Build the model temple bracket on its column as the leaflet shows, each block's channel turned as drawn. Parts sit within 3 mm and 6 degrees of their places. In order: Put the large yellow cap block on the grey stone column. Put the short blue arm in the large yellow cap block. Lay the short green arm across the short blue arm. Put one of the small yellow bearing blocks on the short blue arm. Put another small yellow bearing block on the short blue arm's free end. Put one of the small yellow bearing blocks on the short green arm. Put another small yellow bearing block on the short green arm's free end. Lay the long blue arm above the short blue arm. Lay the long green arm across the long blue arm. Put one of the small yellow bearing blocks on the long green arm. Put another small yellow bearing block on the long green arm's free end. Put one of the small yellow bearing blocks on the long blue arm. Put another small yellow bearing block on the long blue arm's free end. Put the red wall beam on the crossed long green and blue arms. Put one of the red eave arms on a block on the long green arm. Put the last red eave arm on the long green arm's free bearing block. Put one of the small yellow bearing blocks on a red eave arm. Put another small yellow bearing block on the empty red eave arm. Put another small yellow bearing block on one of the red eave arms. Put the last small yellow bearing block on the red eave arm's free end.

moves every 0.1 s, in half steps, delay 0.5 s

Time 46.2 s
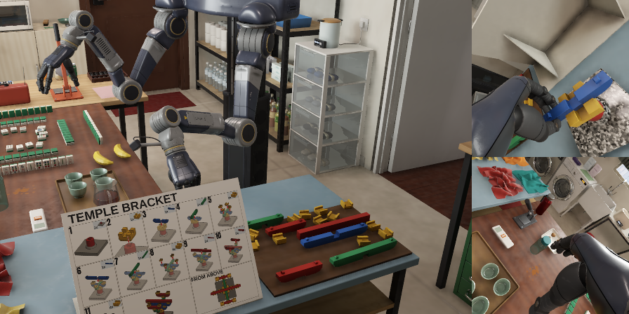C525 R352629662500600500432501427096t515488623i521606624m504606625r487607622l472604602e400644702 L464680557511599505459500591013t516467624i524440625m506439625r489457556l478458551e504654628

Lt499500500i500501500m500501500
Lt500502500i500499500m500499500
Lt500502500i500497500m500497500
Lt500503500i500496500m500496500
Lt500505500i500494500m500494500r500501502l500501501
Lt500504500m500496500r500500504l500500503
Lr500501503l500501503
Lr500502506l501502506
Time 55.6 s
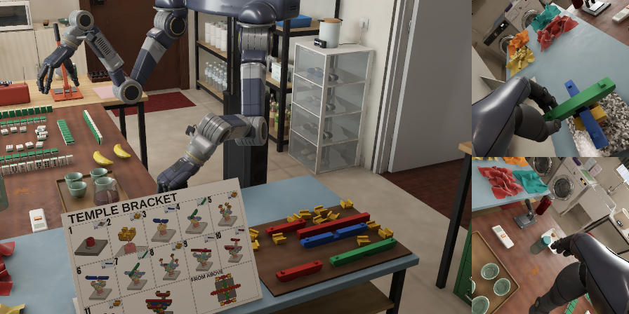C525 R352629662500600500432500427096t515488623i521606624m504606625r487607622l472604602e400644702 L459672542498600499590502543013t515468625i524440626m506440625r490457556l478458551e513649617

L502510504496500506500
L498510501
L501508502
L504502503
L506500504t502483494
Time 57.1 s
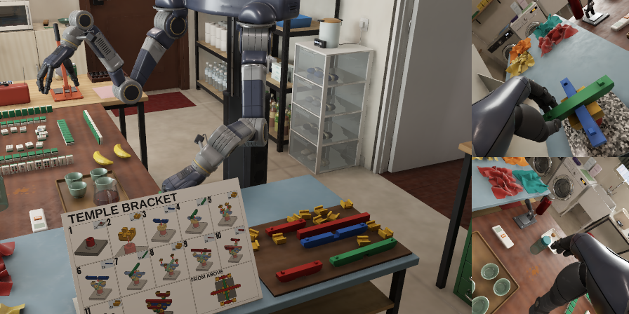C525 R352629662500600500432500427096t515488623i521606624m504606625r487607622l472604602e400644702 L459678542489599501590510542013t516468624i524440626m506440625r490457556l478458551e514650619

L501498502
hold
Lt501487496i499508497m500505498
Lt500496499i500503499m500502499
Lt500501500i500499500m500499500
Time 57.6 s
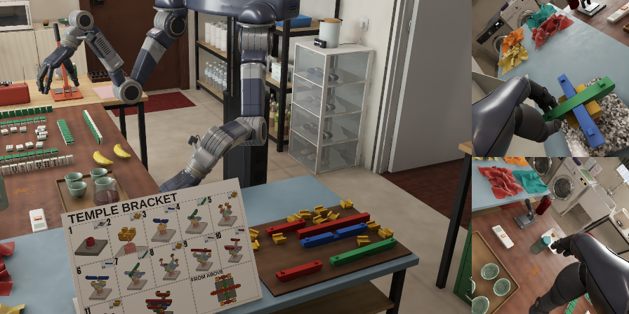C525 R352629662500600500432501427096t515488623i521606624m504606625r487607622l472604602e400644702 L459680542496600505591502542013t515468624i524440626m506440625r490457556l478458551e513649617

Lt500502500i499498500m500498500
Lt500503500i499497500m500496500
Lt500504500i500496500m500496500
Lt500504500i500493500m500495500r500501502l501502503
Li500495499r500502506l501503505
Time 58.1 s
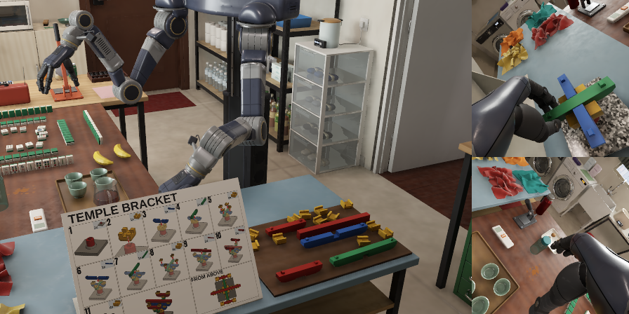C525 R352629662500600500432500427096t515488623i521606624m504606625r487607622l472604602e400644702 L459680542496600505591502542014t515469625i525440626m506439625r490457556l478458551e513649617

Lr500502506l500501503
Lr500500502l500501505
Lr500500502
Lr500500502l501501504
L501494502i500501500
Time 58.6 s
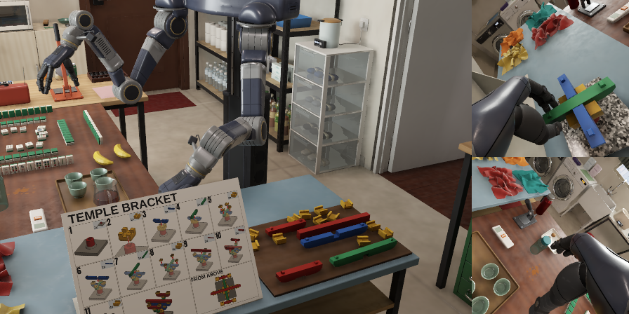C525 R352629662500600500432500427096t515488623i521606624m504606625r487607622l472604602e400644702 L459680542496600505591502542026t515474625i524433626m506433625r490458558l478459552e513649617

L502480504r500500502
L504464505r500500502
L521458516497502499500
L543462528494506496500
L565478537491508495500
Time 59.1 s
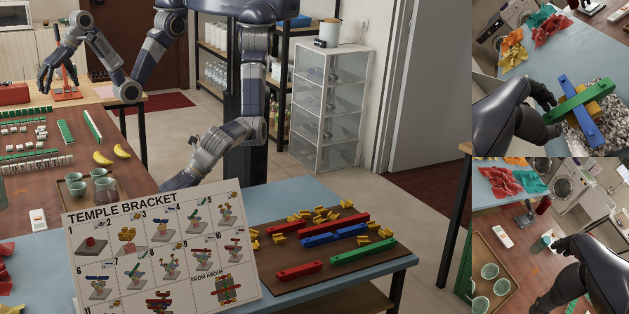C525 R352629662500600500432500427096t515488623i521606624m504606625r487607622l472604602e400644702 L459680542496600505591502542028t515475625i524432625m506432625r490459563l479461559e513649616

L582492540488510494500
L592504533486510494500
L595512523486510494500t500504500i500495500m500495500e533518540
L597520508486512494500t500506500i500494500m500494500
L597524493486512494500t500505500
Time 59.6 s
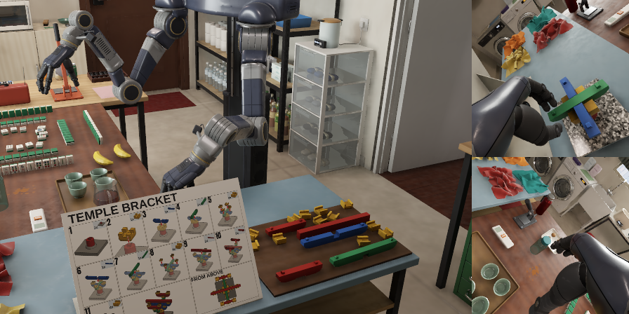C525 R352629662500600500432501427096t515488623i521606624m504606625r487607622l472604602e400644702 L467671547498600500592502538027t515475625i524433625m506432625r490459565l479461560e516651620

L592530478487512495500
L585536470487510495500
L572542465488510494500
L559546465491508495500
L543548470492504497500
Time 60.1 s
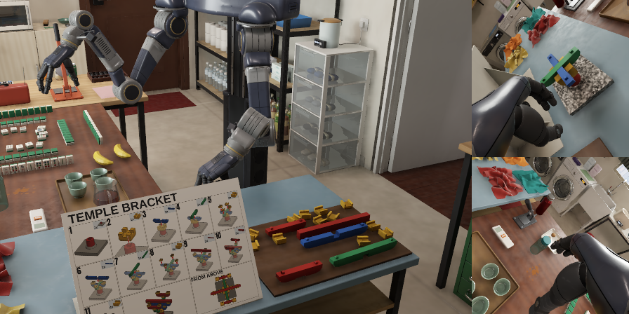C525 R352629662500600500432500427096t515488623i521606624m504606625r487607622l472604602e400644702 L493675550503599486596501529038t515480625i524427625m506427625r490459565l479461560e524656630

L529546482495502498500
L515538490497502499500
L505530497
L501516502497500499500
hold
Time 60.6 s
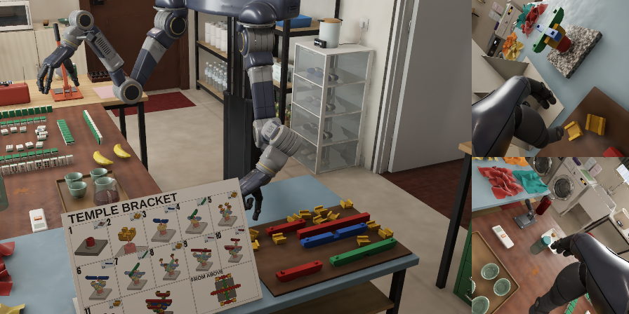C525 R352629662500600500432500427096t515488623i521606624m504606625r487607622l472604602e400644702 L511686541505597477598500521039t515480625i524427625m506426625r490459565l479461560e528654628

L501498502
hold
L501500502
L499508503
L497516504
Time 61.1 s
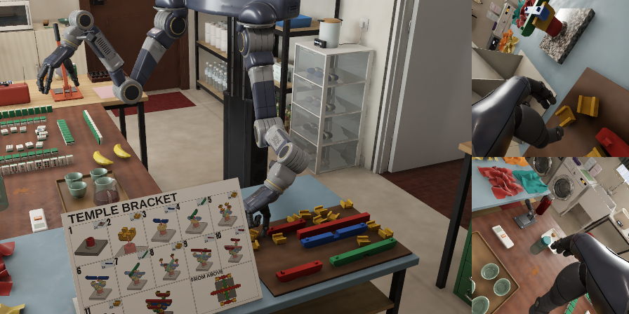C525 R352629662500600500432500427096t515488623i521606624m504606625r487607622l472604602e400644702 L514694539505597475598500520039t515480625i524427625m506426625r490459565l479461560e528655628

L497522504
L499524503
L501522502
L501516502
L501510502500500500500
L499506503
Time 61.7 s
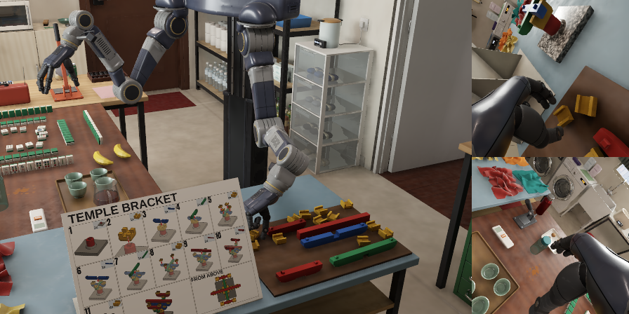C525 R352629662500600500432500427096t515488623i521606624m504606625r487607622l472604602e400644702 L513697539505597475598500520039t515480625i524427625m506426625r490459565l479461560e528655629

L501502502
hold
hold
Lt500494500i500503500m500504500
Lt500493500i500504500
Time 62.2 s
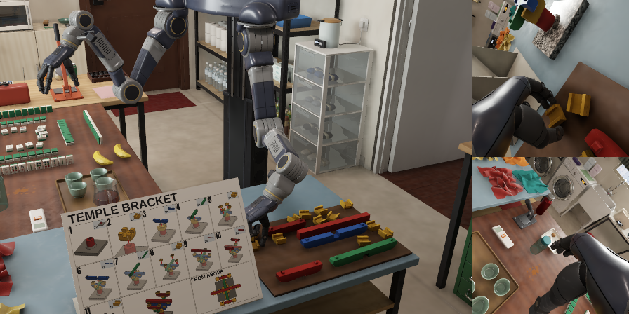C525 R352629662500600500432500427096t515488623i521606624m504606625r487607622l472604602e400644702 L513702539505597475598500520039t515480625i524427625m506426625r490459565l479461560e528655629

Lm500504500
Lt500495500i500504500m500504500
Lt500495500i500504500m500504500
Lt500500499i500501500m501500500
Lt501494498i500501500m500502499
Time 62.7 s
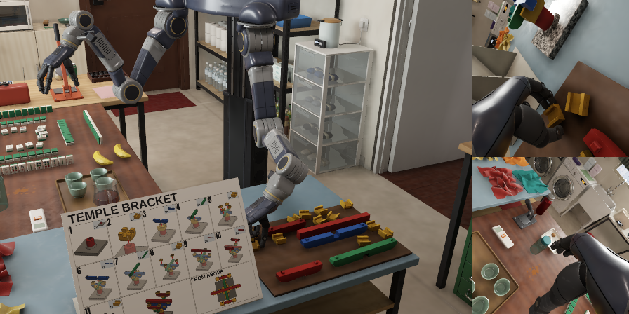C525 R352629662500600500432500427096t515488623i521606624m504606625r487607622l472604602e400644702 L513702539505597475598500520032t515476625i524429625m506429625r490459565l479461560e528655629

Lt501487496i499504499m500505498r500500497l500500498
Lt501483495i499507498m499507497l501500497
Lt501485496r500500497
Lm500508497r500500497l501499497
Lm500507498
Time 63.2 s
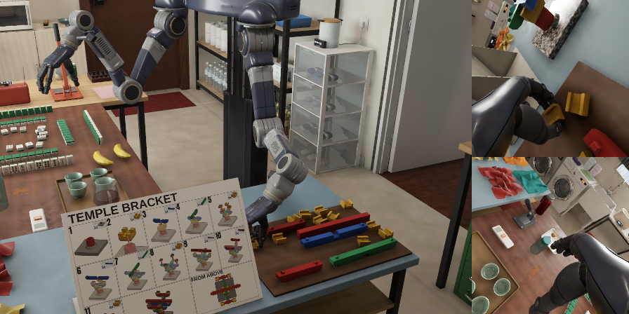C525 R352629662500600500432500427096t515488623i521606624m504606625r487607622l472604602e400644702 L513702539505597475598500520028t515474624i524431625m507431625r490459565l479461560e528655629

Lr500500497l500500498
L499494503r500500497l500500498
L499478503
L498458505500498500500r499499498l500499498
L492440511500492500500
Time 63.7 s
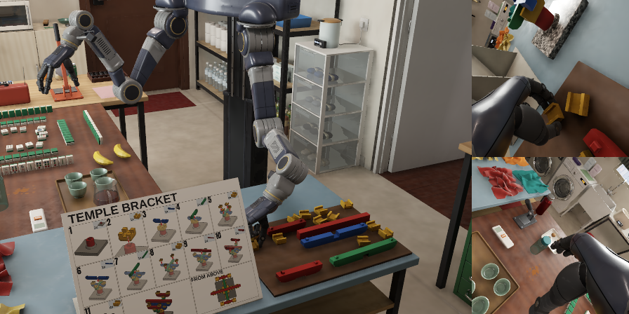C525 R352629662500600500432500427096t515488623i521606624m504606625r487607622l472604602e400644702 L513702539505597475598500520025t515472624i524432625m506432625r490459561l479460555e528655629

L482432518500486500500
L467434525500476500500r500499499l500499499
L458440529500468500500
L453448532500466500500
L452458530500466500500r500499499l500499499
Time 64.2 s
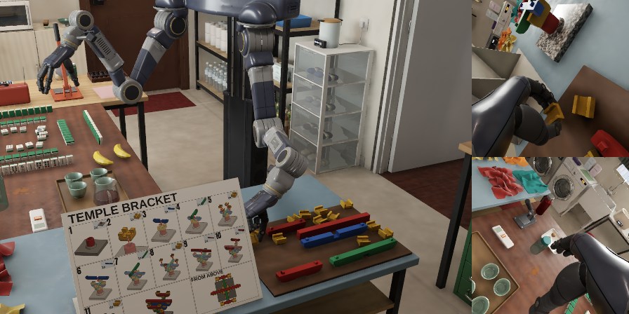C525 R352629662500600500432501427096t515488623i521606624m504606625r487607622l472604602e400644702 L513694540506597475597500523025t515472624i524432625m506432625r490459557l479460552e527655630

L453466527500464500500
L451470524500464500500
L451472522500464500500
L452476521500464500500
L452478516498464501500
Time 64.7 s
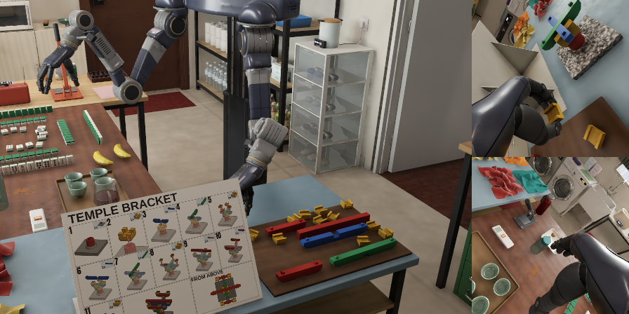C525 R352629662500600500432501427096t515488623i521606624m504606625r487607622l472604602e400644702 L502679547513597477587500549025t515472624i524432625m506432625r490458556l478459551e522659638

L452480515499464503500
L451480513501464502500
L450480511500464500500
L450482507500464500500
L451482504500466500500
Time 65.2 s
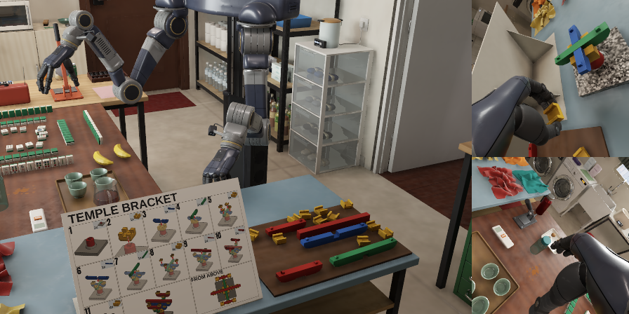C525 R352629662500600500432500427096t515488623i521606624m504606625r487607622l472604602e400644702 L488672553520596483566500576025t515472624i524432625m506432625r490457556l478458551e518660643

L450482502498464501500e476484454
L449484500498464501500
L452484497498464501500
L451484495499464503500
L450486493499464503500
